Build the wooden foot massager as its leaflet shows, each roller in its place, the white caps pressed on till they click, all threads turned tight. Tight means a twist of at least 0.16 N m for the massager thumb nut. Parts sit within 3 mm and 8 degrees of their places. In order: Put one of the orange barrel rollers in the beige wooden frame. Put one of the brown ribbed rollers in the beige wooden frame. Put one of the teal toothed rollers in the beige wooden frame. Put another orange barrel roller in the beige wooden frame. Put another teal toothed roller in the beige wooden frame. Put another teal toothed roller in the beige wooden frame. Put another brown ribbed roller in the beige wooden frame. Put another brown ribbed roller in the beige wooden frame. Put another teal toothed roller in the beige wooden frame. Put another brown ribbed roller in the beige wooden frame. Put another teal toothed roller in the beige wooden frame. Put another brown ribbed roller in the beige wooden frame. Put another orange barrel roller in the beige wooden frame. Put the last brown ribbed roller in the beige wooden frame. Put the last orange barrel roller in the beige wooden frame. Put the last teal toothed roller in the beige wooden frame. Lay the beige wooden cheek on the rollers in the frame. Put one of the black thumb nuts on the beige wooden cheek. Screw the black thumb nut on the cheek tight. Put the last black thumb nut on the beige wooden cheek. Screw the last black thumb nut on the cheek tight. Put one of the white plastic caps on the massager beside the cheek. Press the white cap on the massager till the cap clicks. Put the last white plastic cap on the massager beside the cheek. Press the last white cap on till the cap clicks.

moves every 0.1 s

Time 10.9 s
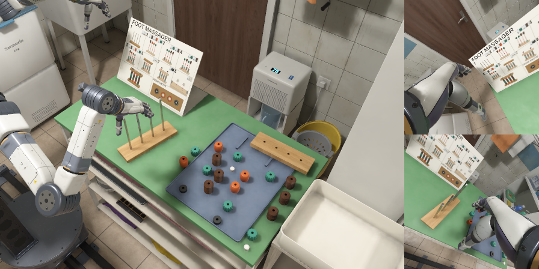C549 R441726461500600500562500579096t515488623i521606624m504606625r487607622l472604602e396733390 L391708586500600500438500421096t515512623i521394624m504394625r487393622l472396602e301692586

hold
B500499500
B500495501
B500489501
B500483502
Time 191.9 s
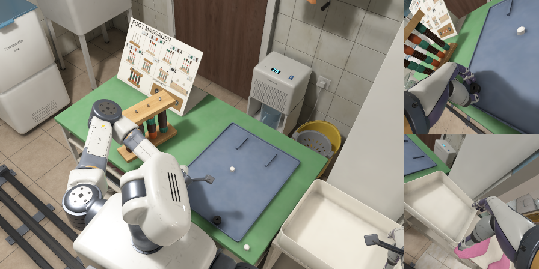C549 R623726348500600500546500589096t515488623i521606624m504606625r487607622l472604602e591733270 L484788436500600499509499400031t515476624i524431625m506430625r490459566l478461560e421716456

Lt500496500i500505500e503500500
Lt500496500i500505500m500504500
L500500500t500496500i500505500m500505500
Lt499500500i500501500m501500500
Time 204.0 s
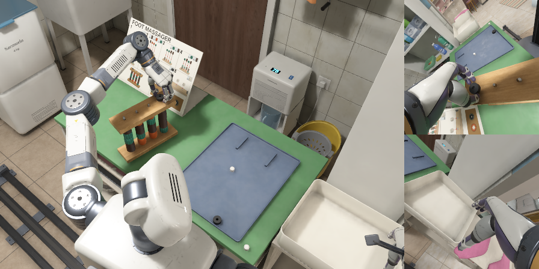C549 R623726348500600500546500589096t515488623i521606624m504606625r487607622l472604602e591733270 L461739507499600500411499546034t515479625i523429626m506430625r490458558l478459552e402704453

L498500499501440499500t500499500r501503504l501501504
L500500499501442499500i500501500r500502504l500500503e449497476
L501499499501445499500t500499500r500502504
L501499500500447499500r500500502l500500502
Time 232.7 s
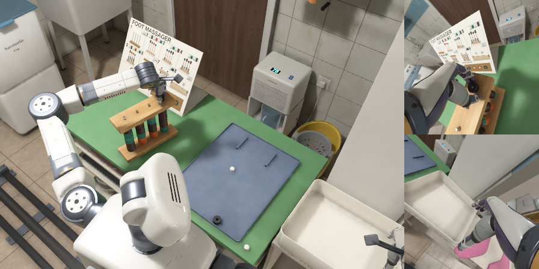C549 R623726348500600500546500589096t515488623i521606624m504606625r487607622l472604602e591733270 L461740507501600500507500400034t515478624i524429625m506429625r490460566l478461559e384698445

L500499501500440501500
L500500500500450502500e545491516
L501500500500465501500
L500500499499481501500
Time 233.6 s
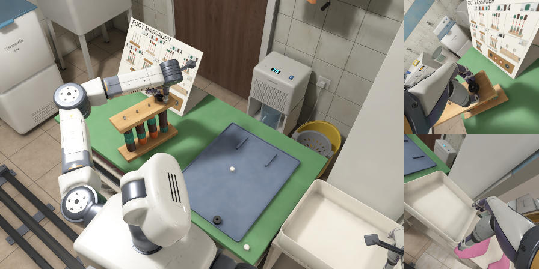C549 R623726348500600500546500589096t515488623i521606624m504606625r487607622l472604602e591733270 L461740507499600500565500424034t515478624i524429625m506429625r490460566l478461559e402694451

L500500501500501500500
Li500505500m500504500
L500500501500501500500t500495500i500505500m500505500
L500500500500502500500t500500499i500505500
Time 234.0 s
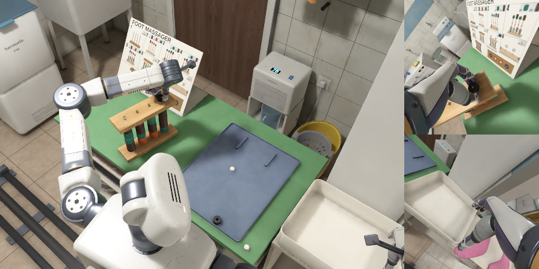C549 R623726348500600500546500589096t515488623i521606624m504606625r487607622l472604602e591733270 L461740507499600500564500423025t515473625i524434625m506434625r490460566l478461559e402695451

L500500500500503500500t500498499i500501500m501500500
L500500500500507499500t501493498i499502499m500501499r500500499
L501500500500513500500t501488497i499503498m500503498r500500497l501500497
L501500500500529500500t501487497i499505498m500505498
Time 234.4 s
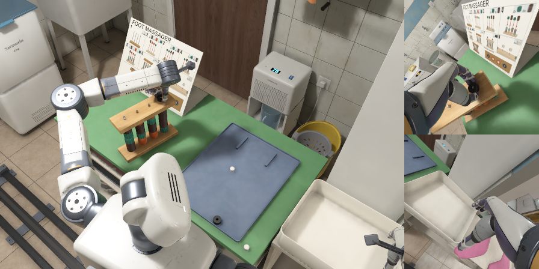C549 R623726348500600500546500589096t515488623i521606624m504606625r487607622l472604602e591733270 L461740507500600500556500417023t515473624i524434625m506434625r490460565l479461559e399695451

L500500500500546500500r500500497e461505486
L500499500500556499500r500500497l501500498
L500499500500558499500r500500497l500500498
L501500500500557499500r500500497l500500498
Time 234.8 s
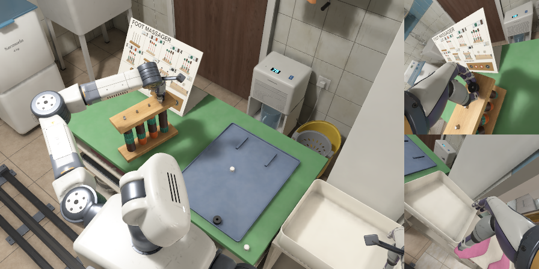C549 R623726348500600500546500589096t515488623i521606624m504606625r487607622l472604602e591733270 L461740507499600499492499400023t515472624i524434625m506434625r490460561l479461555e384698445

L501500500500555500500r500500497l500500498e476509487
L501500500500552500500
L500499500500551499500r500499497l500499498
L500500500500551499500
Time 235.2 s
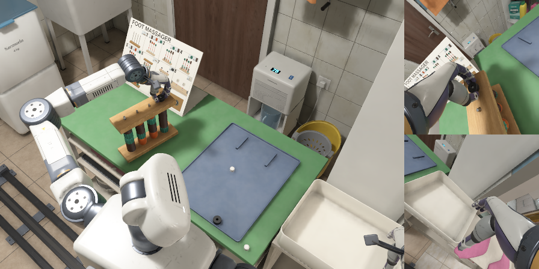C549 R623726348500600500546500589096t515488623i521606624m504606625r487607622l472604602e591733270 L461740507499600499429499430023t515472624i523435625m506435625r490460559l479460553e378702441

L500499500500551499500
L501499500500551500500t500489497r499499499l500499499
L501500499500554500500
L501500499500557500500
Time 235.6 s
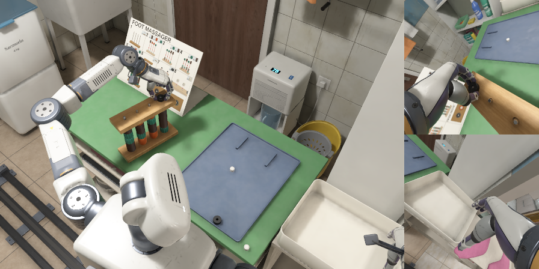C549 R623726348500600500546500589096t515488623i521606624m504606625r487607622l472604602e592733270 L460740507499600500400499492022t516472624i524434625m506435625r490459557l478459552e386705446

L501500499500559500500r500499499l500499499
L501500499499556500500e563494520
L501500498499543500500
L501499498500528501500
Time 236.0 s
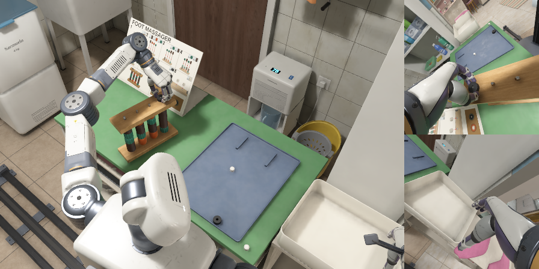C549 R623726348500600500546500589096t515488623i521606624m504606625r487607622l472604602e591733270 L461740507501600500419501559022t516472624i524435625m506435625r490458556l478458551e407704454

L500499498500513501500
hold
Lt498489497r500499500
hold
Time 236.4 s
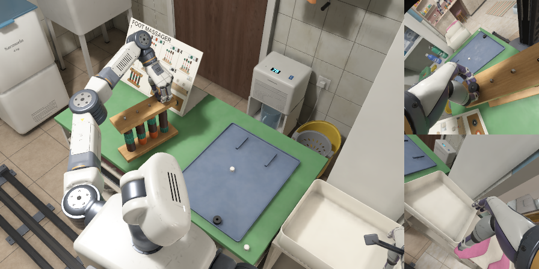C549 R623726348500600500546500589096t515488623i521606624m504606625r487607622l472604602e591733270 L461740507501600500426501568022t516472624i524435625m506435625r490458556l478458551e411704455

Lt498490498i500504499m500503499
L500500499500501501500t500495499i500502499m500502499
L500500499500502501500t501500500i500499500m500499500r500501500
L500500500500499500500t501502500i500497500m500497500
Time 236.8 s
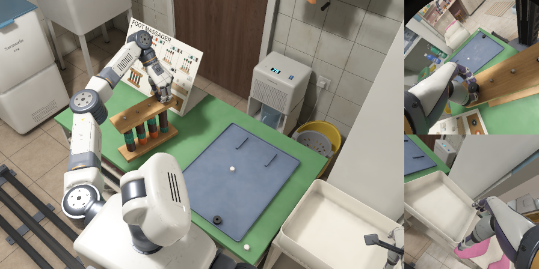C549 R623726348500600500546500589096t515488623i521606624m504606625r487607622l472604602e591733270 L460740507500600500427500568024t515474624i524435625m506435625r490457556l478458551e412704455

L500499499500494500500t501503500i500496500m500496500
L500500500500478500500
L500500500500459501500
L499500500500445500500e435503479
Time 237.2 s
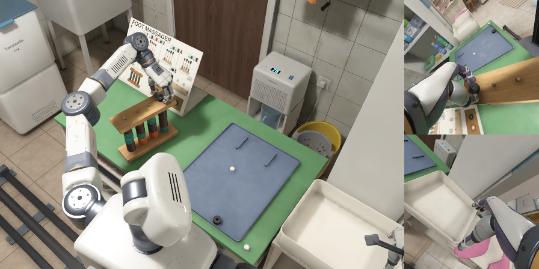C549 R623726348500600500546500589096t515488623i521606624m504606625r487607622l472604602e591733270 L461740507499600500411499546031t515477624i524431625m506431625r490458556l478458551e402705453

L499499500501440499500
L500500500501441499500m500499501r500501502l500501501
L501499500501445499500i500499501r500501506l501502505
L501500500500447499500t499501500m500499500l500502504
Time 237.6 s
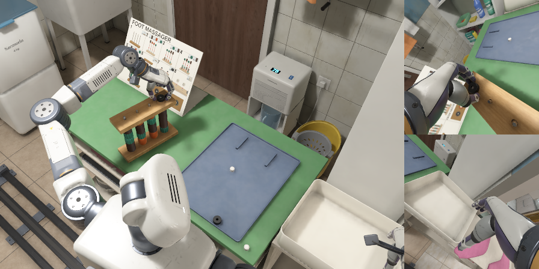C549 R623726348500600500546500589096t515488623i521606624m504606625r487607622l472604602e592733270 L461740507499600500404499471032t516477624i524430625m506430626r490459558l478459552e382705444

L501500500501449499500m500499500r500501504l501502506e483491489
L501500500501450499500i500499500r500500502
L501499500501449500500r500500502l501501504
L500500501500448500500r500500502e512489506
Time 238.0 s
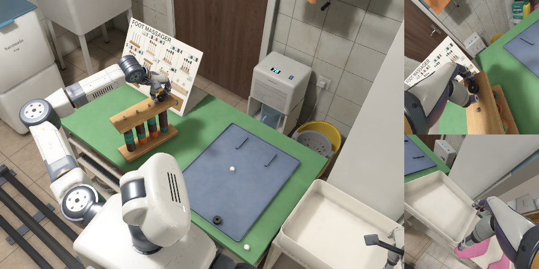C549 R623726348500600500546500589096t515488623i521606624m504606625r487607622l472604602e591733270 L461740507500600500444500417033t515478624i524429625m506429625r490459563l479461558e378702441

L501500501500445500500r500500502
L501500501500443500500r500500502
L501500500500440500500r500500502e541485518
L500500501500440501500
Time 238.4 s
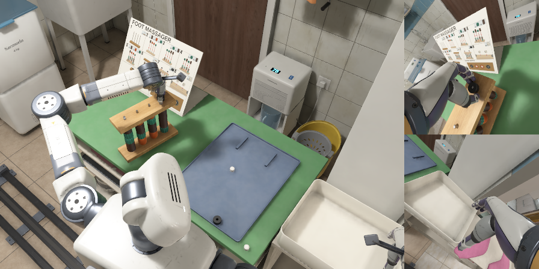C549 R623726348500600500546500589096t515488623i521606624m504606625r487607622l472604602e591733270 L461740507501600500516500401034t515478624i524429625m506429625r490460565l479461559e389697447

L500499501500449501500
L500501500499464501500
L500501499499480501500
hold
